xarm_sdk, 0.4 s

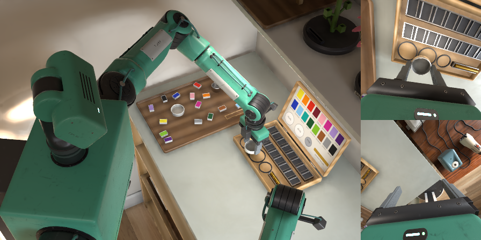R 541 51 237, 0 0 -100, 0 -100 0, 110. L 471 501 62, 0 -1 -100, 61 -79 0, 53. Camera 400 -592 1509, -11 63 -77, 99 12 -4
right.set_servo_cartesian([541.4, 50.8, 236.7, 179.9, 0.1, 0.0])
right.set_gripper_position(850)
left.set_servo_cartesian([471.5, 501.1, 62.3, 179.8, 0.2, 37.8])
left.set_gripper_position(408)

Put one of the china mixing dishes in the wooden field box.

right.set_servo_cartesian([541.1, 50.9, 237.1, 179.9, 0.1, 0.0])
left.set_servo_cartesian([494.5, 492.5, 46.9, 179.6, -0.1, 32.2])
left.set_gripper_position(332)
